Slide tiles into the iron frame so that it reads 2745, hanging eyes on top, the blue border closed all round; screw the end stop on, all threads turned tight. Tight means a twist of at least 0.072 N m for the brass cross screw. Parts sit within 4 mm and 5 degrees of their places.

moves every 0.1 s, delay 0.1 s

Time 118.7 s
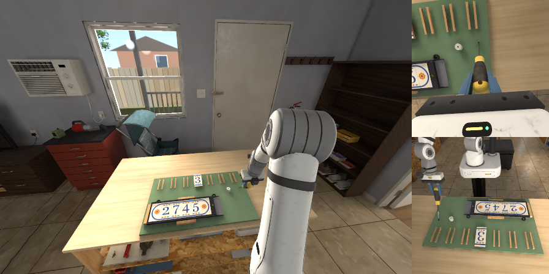C529 R554654389498598520599500512031e539532312

R502521480489500499500
R502521481489500499500
R501522483490501499500
R501522484491500499500
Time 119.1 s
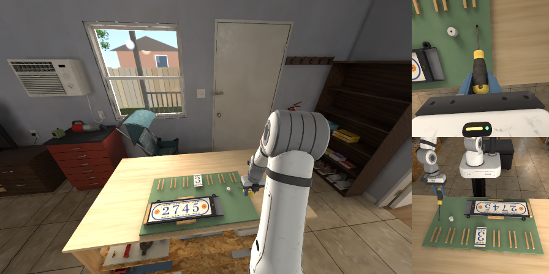C529 R555662381499600508599500512032e540534316

R501525485493500499500
R501528485495500499500
R501530487
R501528490
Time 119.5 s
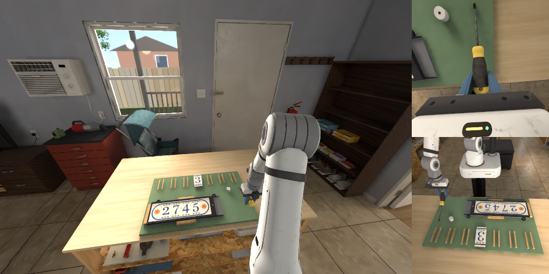C529 R556674375500600501599500511032e542539323

R501523493
R501520494
R501516496
R500514497
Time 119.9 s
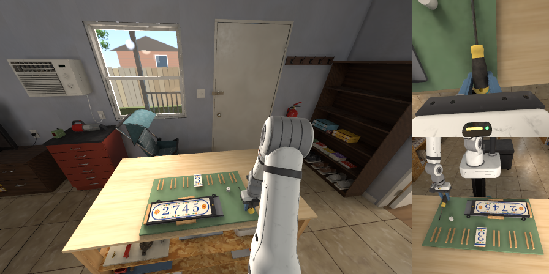C529 R556682373500600501599500511032e544542328

R500509498
hold
hold
hold
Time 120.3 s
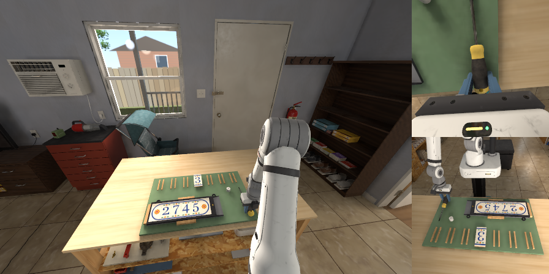C529 R556684372500600501599500511031e545543330

R500500500499499500514
hold
hold
R500500500499500500500
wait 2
